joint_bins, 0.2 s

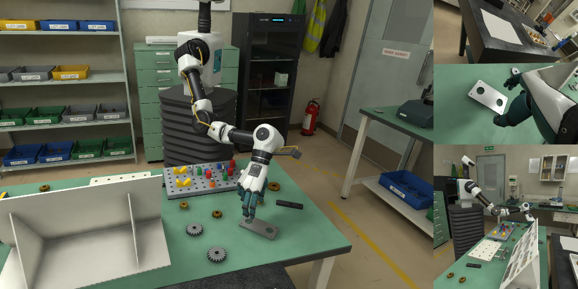R joints 34 30 64 -11 -90 81, 489 -582 70, 5 1 -100, -10 -100 -1, 73, tips 15 3 125, 23 90 125, 6 91 125, -10 40 66, -21 39 60. Torso joints 352. Base. Camera 652 -1253 624, -37 81 -45, 91 42 3

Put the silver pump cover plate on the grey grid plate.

145 124 90 118 144 128 194 128 128 128 128 128 128 128 128 128 128 128 128 128 128 128 128 128 128 128
